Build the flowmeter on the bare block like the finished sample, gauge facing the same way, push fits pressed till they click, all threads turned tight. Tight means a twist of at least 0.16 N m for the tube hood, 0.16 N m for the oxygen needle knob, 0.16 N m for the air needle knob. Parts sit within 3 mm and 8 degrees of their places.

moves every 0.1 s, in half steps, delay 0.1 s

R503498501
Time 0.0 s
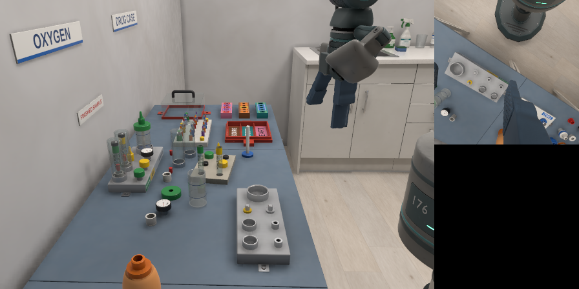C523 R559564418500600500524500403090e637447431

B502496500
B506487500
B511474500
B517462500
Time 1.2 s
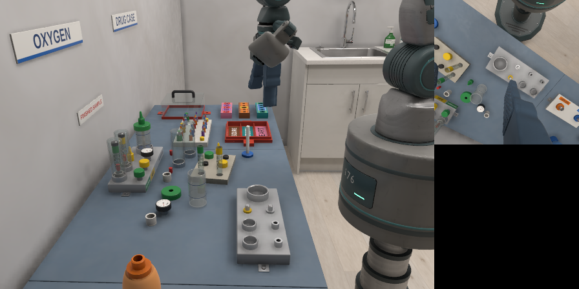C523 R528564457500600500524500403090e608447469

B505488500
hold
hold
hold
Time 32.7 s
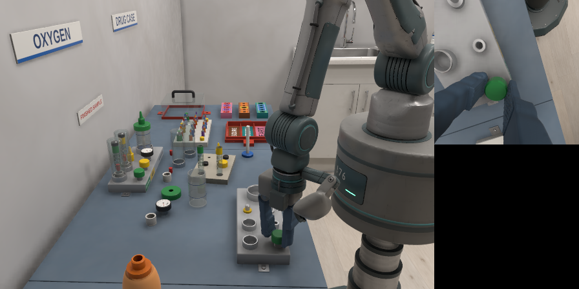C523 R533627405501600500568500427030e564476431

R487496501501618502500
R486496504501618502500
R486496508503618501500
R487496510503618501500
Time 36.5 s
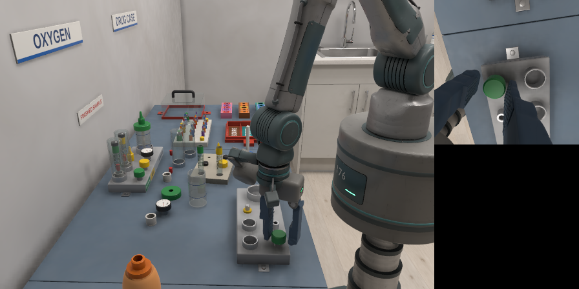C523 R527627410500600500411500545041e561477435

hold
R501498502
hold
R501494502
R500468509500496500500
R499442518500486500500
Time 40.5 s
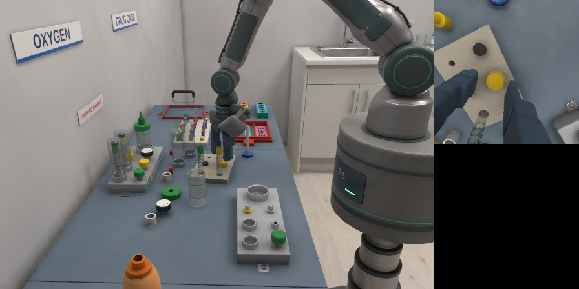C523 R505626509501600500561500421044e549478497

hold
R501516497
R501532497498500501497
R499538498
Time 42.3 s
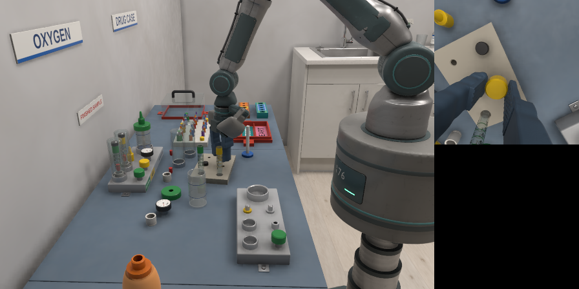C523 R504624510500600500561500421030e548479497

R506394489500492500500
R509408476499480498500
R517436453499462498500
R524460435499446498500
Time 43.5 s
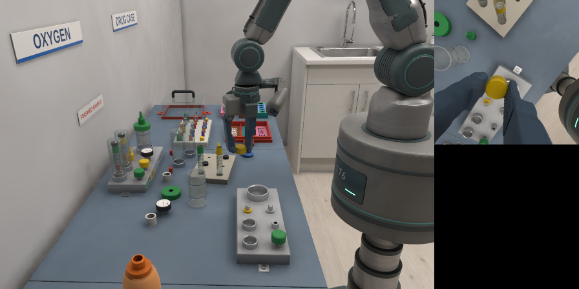C523 R518602468500600501596500529030e571459474

R534514404498420501500
R534516404498420501500
R536522403497418499500
R534530404497418499500
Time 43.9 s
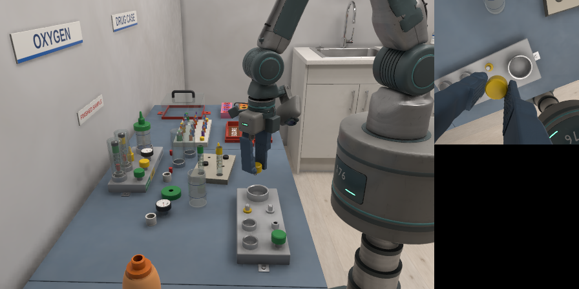C523 R525605448500600501563500578030e572459464

R532544409497424499500
R528554420498434501500
R520558445498454501500
R510552472498476501500
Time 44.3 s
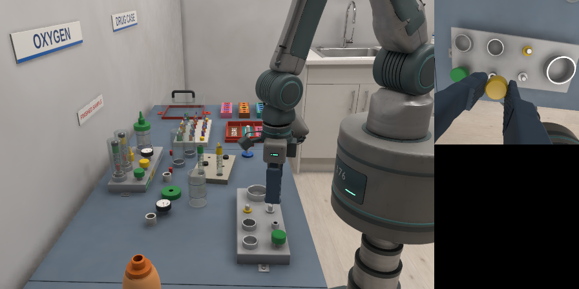C523 R531615430500600501516499599030e569464451

R505532491497490499500
hold
hold
hold
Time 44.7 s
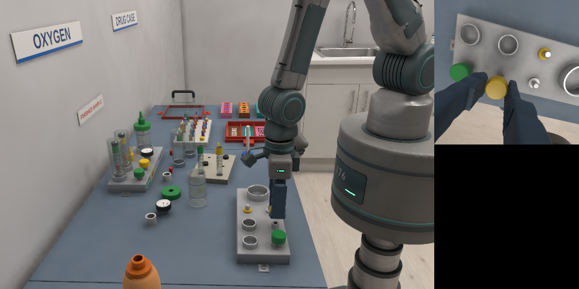C523 R532621428500600500509500600030e565469446

hold
hold
R499498503
R500498504
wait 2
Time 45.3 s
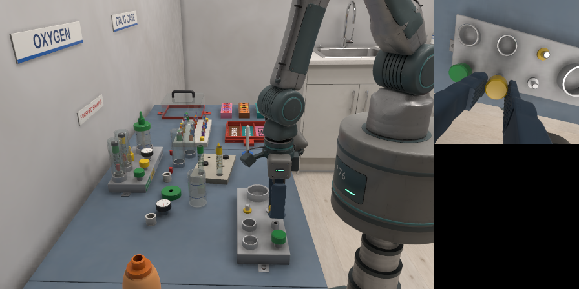C523 R532621428500600500509500600030e564469446

hold
R503500501
R503504501
R503508501
R501510502
R503510501
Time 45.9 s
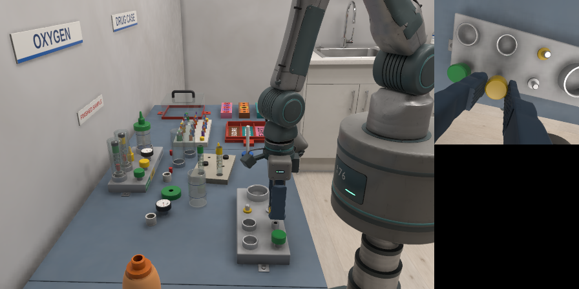C523 R532622428500600500509500600030e564469446

R503510501
R503510501
R501508502
R501508502
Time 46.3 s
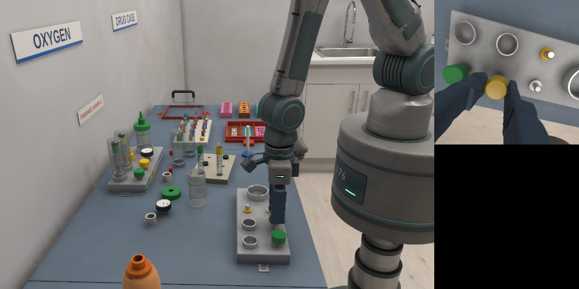C523 R532625428500600500509500600030e562471445

R501506502
R501504502
R501502502
hold
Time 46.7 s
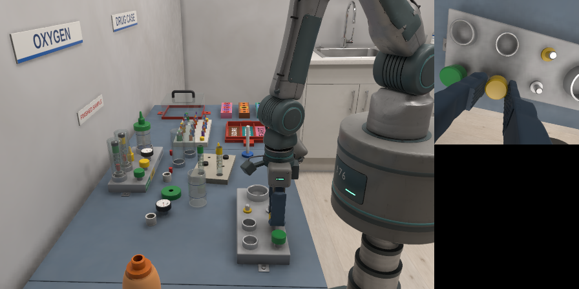C523 R532626428500600500509500600030e561472444

hold
R506500499501540502500
R513498499501582502500
R515498495500606500500
R514498492500614500500
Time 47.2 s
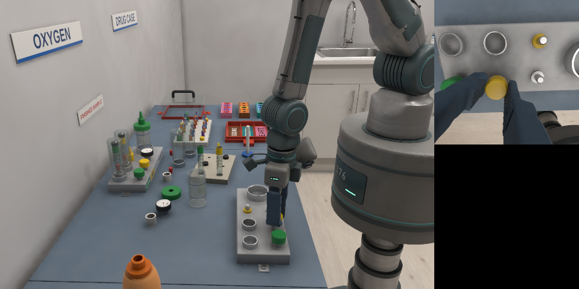C523 R533626428499600500545500589030e562472444

R513498490500616500500
R510498487499616498500
R507498486499616498500
R503498486498618501500
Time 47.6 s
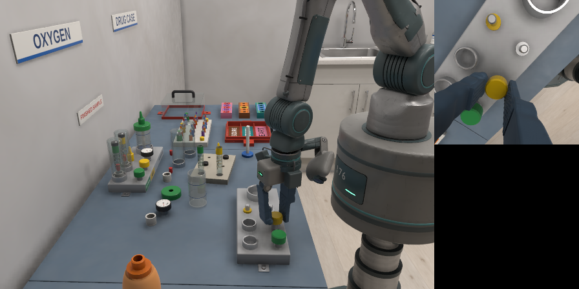C523 R535626425500600501596500526030e563472442

R501498487498618501500
R497498488498618501500
R493498490498616501500
R492498491500616500500
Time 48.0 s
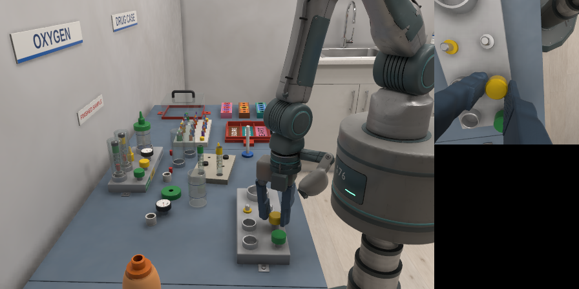C523 R535626422501600500583500445030e563472440

R489498494501618502500
R488498497501618502500
R487498501501616502500
R488498503501616502500
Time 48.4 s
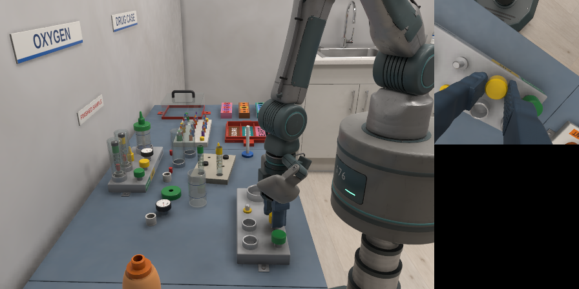C523 R532626421501600500513499401030e562473440

R488498507501616502500
R489498509503616501500
R492498512503616501500
R493498514503618501500
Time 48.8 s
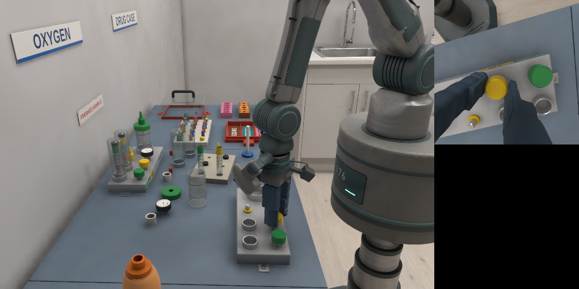C523 R529626422500600499435499424030e561474441

R496498517503618501500
R501498517503616501500
R504498518502616499500
R507498516502616499500
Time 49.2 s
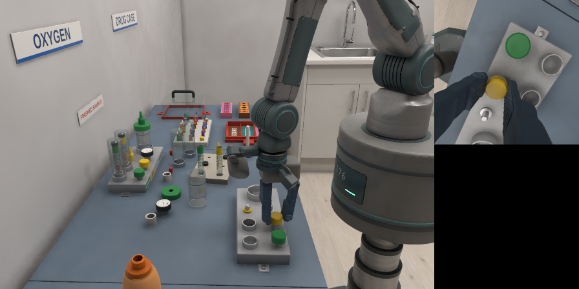C523 R528626425499600499400499499030e560474443

R509498516502610499500
R510498513502596499500
R508498508502560499500
R506498504
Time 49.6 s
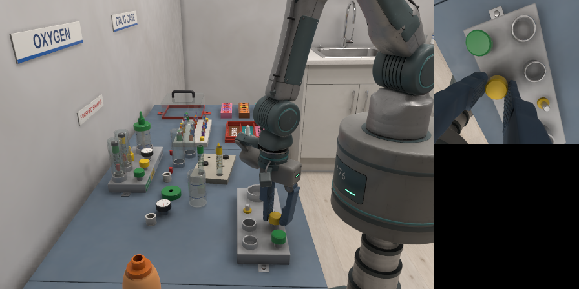C523 R529626427499600499425499566030e560473444

hold
hold
R503498501501500497510
R500498500501492497500
R497498497500458500500
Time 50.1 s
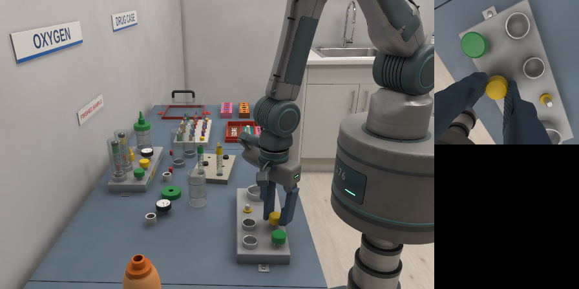C523 R529626427499600500428500570030e560473444

R490498491498418501500
R490498487500394500500
R493498484500388500500
R501498482500388500500
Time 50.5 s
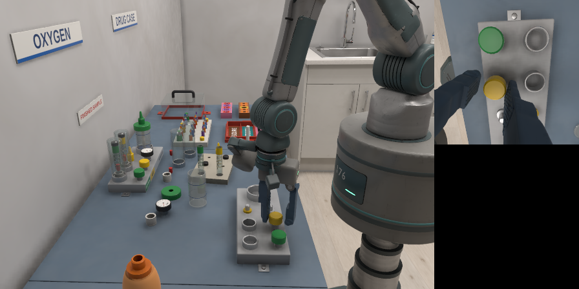C523 R527626426500600500404500527040e559474443

R504496483498388501500
R509496485498386501500
R511498486497386499500
R515498489499386498500
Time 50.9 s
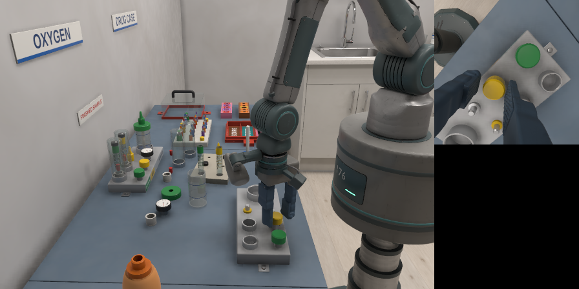C523 R528626422500600500414500448040e560474441

R516498493500388500500
R520498496498388501500
R521498497498386501500
R519496503500386500500
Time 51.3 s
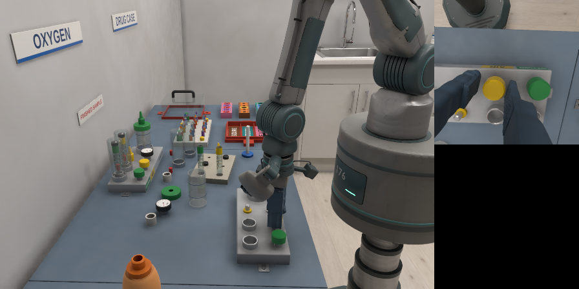C523 R531626420500600500479500402040e562474439

R518496507499388498500
R517498510499388498500
R515498513500386500500
R514498516500386500500
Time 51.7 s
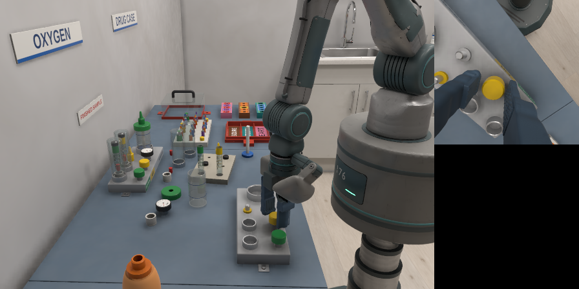C523 R534626421500600500558500418040e563473439

R511498519499388498500
R506498519499388498500
R503498521500386500500
R500498520500386500500
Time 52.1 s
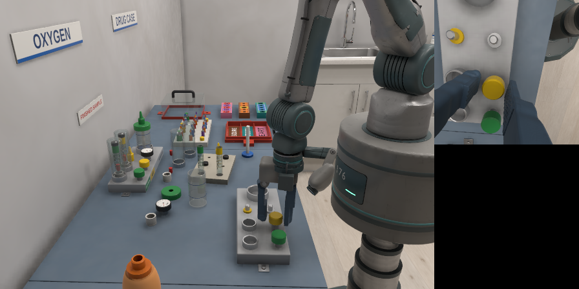C523 R536626424500600500599500487040e563472441

R495498519500388500500
R491498515500394500500
R489496509500406500487
R493496503500442500500
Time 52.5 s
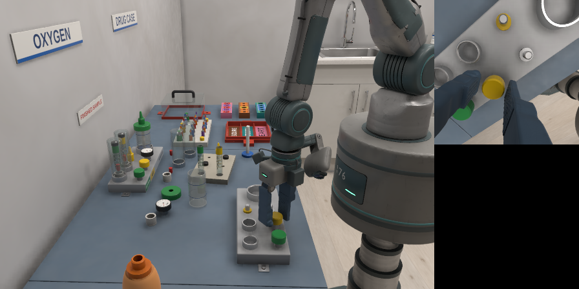C523 R535626427500600500578500562040e562472443

R496498502500478500500
hold
R503498503
hold
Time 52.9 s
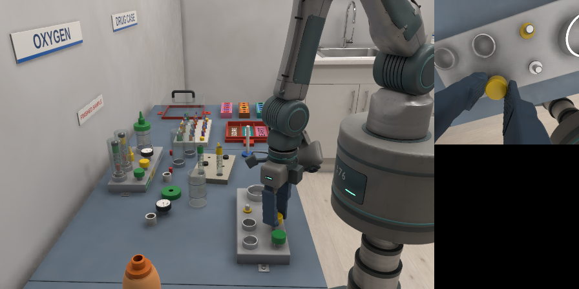C523 R534626427500600500559500580030e562472443

hold
hold
R506498499500540500500
R510498493500580500500
R509498492500604500500
